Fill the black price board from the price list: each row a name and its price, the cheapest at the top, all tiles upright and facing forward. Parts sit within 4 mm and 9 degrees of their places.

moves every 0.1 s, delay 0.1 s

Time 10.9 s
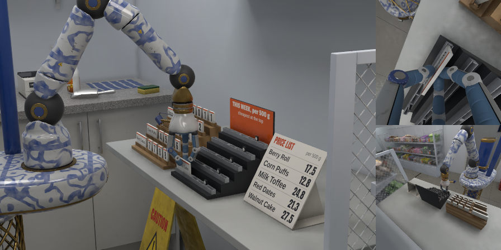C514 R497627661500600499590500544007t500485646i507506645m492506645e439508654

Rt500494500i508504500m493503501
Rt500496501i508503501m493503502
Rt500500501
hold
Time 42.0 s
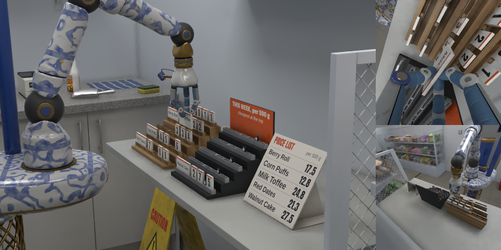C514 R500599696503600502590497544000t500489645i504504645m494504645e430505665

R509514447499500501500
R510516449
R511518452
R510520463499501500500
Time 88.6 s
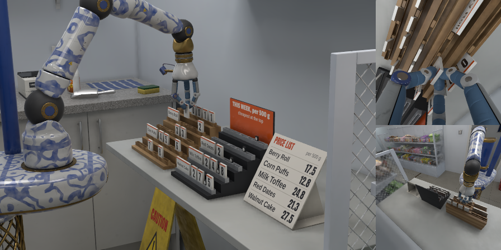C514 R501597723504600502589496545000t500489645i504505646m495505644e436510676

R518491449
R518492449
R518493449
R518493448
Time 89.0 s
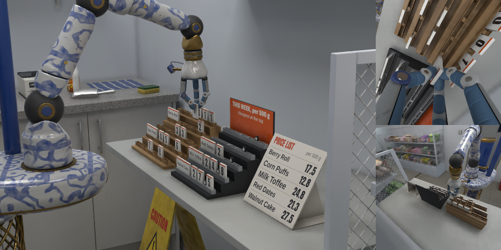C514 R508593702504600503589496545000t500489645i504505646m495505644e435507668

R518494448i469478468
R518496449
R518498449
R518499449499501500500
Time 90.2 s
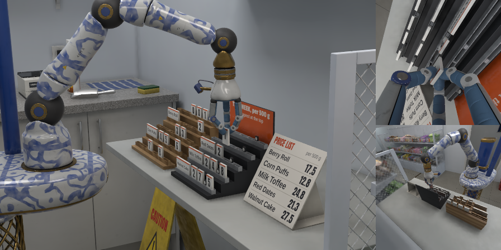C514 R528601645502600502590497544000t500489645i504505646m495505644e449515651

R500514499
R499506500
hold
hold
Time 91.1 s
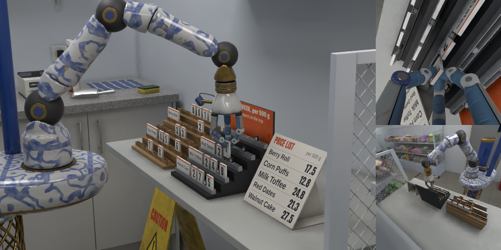C514 R529609644502600502590497544000t500489645i504505646m495505644e452517650

R499507500t500508496i490494494m509494494
R500508500t500499500i501500500m499500500
R500507500t500499500i501500500m499500500
R500505500t500499499i501501499m499500499
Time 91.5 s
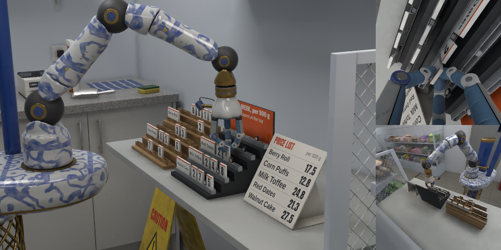C514 R529613644502600502590497544003t500487646i505505646m493505645e453518650

Rt500499499i501501499m499501499
Rt500495499i506503499m495503500
Rt500493500i508503500m493503501
Rt500495501i508503501m493502502
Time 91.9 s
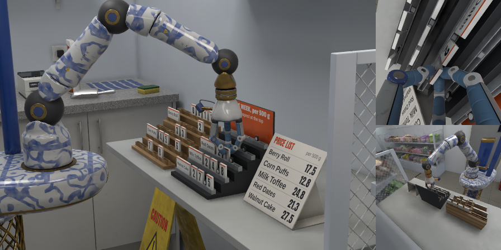C514 R529614644502600502590497544009t500484645i508507645m491507644e453518650

Rt500500501
R500499500m497501501
R500495500
R499490500i501500500
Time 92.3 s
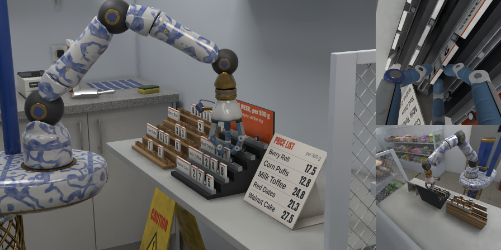C514 R529614644502600502590497544021t500481646i515510646m485509646e453518650

R499485501
R498481504
R493481515
R487484526
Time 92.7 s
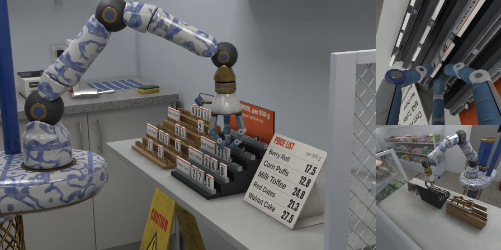C514 R528608645503600502590497544022t500481646i516510646m484509646e451516651

R482487538
R479489546
R476490549
R475491550500499500500
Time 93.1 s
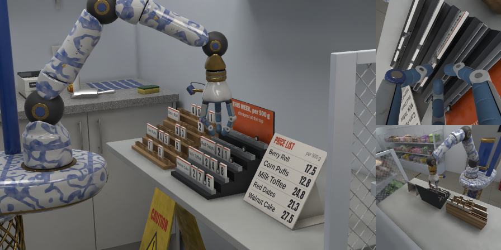C514 R522603660503600502590497544022t500481646i516510646m484510646e444511656

R476493550
R476494550501500500500
R476495550
R476496550
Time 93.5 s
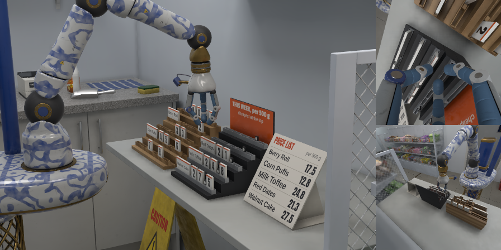C514 R511599680503600501589496545022t500481646i516510646m484510646e435507662

R477498549
R478500546501500500500
R482505537
R487509527
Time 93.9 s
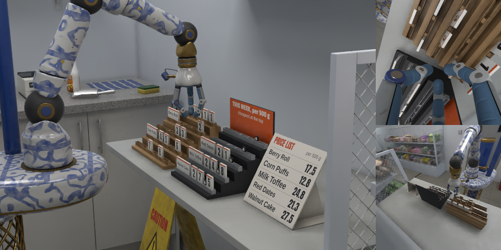C514 R502598701504600502590496544022t500481646i516510646m484510646e431505667

R493511515
R497510506
R499506501
hold
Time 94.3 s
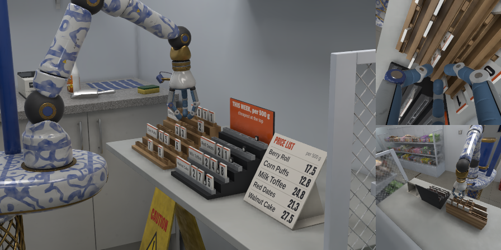C514 R498603708504600502590496544022t500481646i516510646m484510646e431506670

hold
hold
R500505499
R499510500
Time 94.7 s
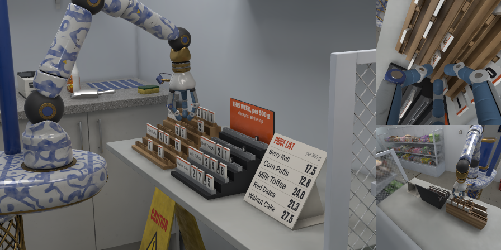C514 R498604708504600502590496544022t500481646i516510646m484510646e432506670

R500516500
R500520500500500499500t500502500i498499500m502499500
R500519500t500505500i496498500m504498500
R500514500
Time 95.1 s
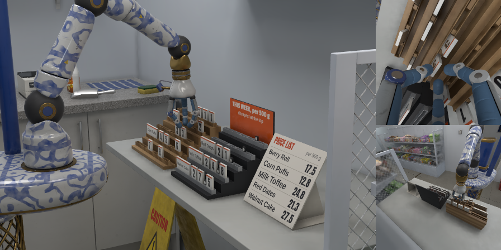C514 R498611708504600502590495544020t500483646i515509646m484509646e434507671

R500508500t500505500i496497500m504498500
R500504500t500505500i496497500m504497500
R500501500t500502500i496497500m504497500
Rt500499500i496497500m500499500
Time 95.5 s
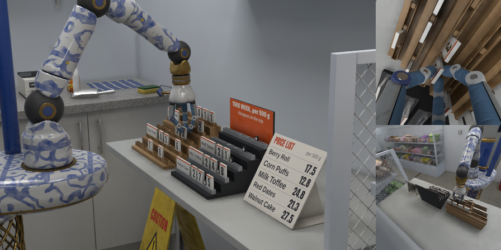C514 R498614708504600502590495544010t500488647i511507647m488507647e435508672

R500501500i495497500
Ri495496499
Rt500502499i496497499m501499499
R500499500t500513493i486491490m515491491
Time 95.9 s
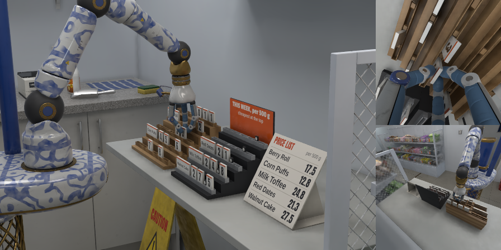C514 R498614708505600502590495544008t500486647i507505647m488506647e435508672

R500495500t500524485i474484477m528484478
R500490499t500531479i467479465m533481469
R499486498t500529480i469480467
R499483496i469480468m530482471
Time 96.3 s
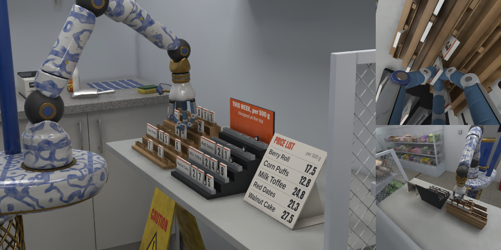C514 R498611708505600502590495544000t500489645i504504645m494504644e434508671

R502483486
R505484473
R510486461
R514488454t500528481
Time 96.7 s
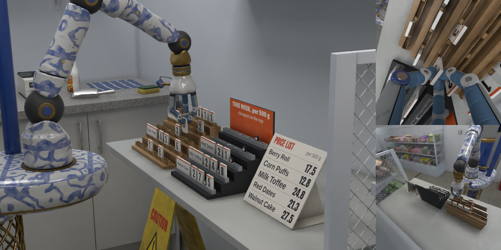C514 R499604701505600503589495544000t500489645i504504645m494504644e431505668

R518490451499500501500i469480467
R520491450
R521492451i469480468
R522493451
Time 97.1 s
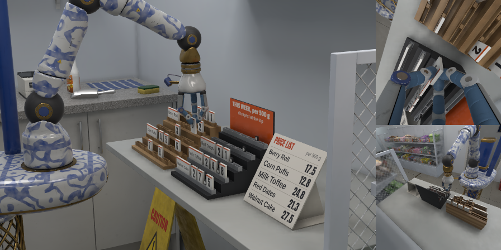C514 R506600680504600502590496544000t500489645i504504645m494504644e431505662

R523494451
R523495451
R524496452
R525497453
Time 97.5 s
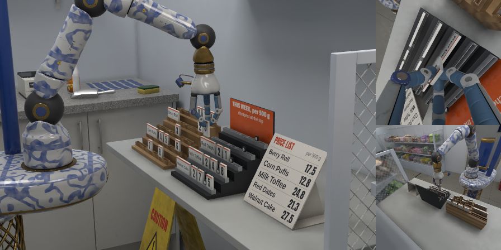C514 R516598660503600502590496544000t500489645i504504645m494504644e437507656

R527499453499501500500
R528502454
R527507459499500500500
R525512465
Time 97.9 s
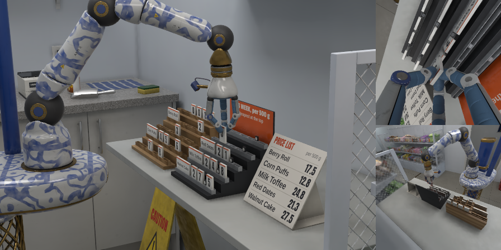C514 R527598641503600502590497544000t500489645i504504645m494504644e446513650

R519519477
R512523488
R506519496
R502513499
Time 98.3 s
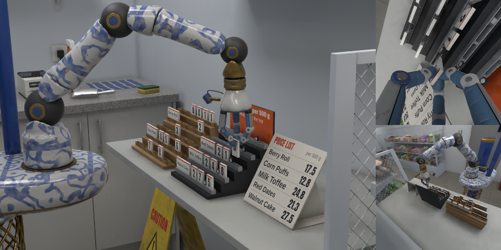C514 R535606632502600502590497544000t500489645i504504645m494504644e455521646

R500506500500500500500
R500502500
hold
hold
R500502500500499500500
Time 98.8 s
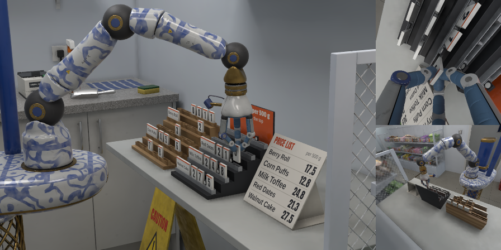C514 R535608632503600502590497544000t500489645i504504645m494504644e457522645

R500505500
R500507500500499500500
R499507501t500522487i475484478m524485480
R499508501t500508497i491494494m509494495
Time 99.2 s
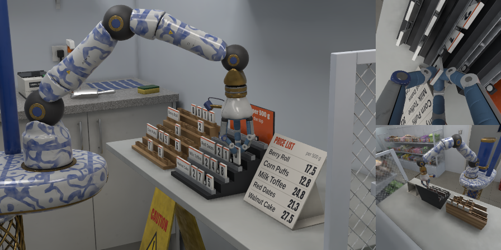C514 R535610632503600502589497545000t500489645i504504645m494504644e457522645

R500508500t500499500i501500500m499500500
R500507500i501501500m499501500
R500504500t500499499i501501499m499501499
R500502500t500499499i501501499m499501499
